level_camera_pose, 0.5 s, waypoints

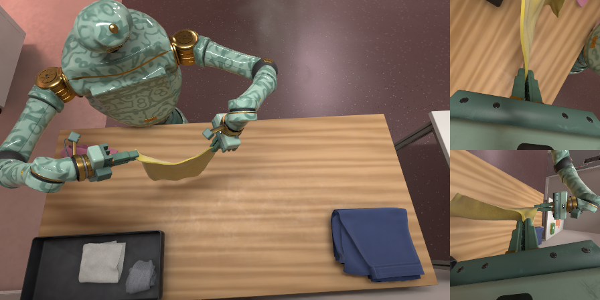R -268 689 250, 73 53 42, 46 -85 27, 3. L -38 785 315, -40 90 -14, -33 0 94, 4. Base. Camera 1108, 0 93 36, 100 0 0
R433672313573553542546415527003 L490696329460590486467500594004 B500500500

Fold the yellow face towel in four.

R435684315568552552541414532000 L495695335480598494469499595006
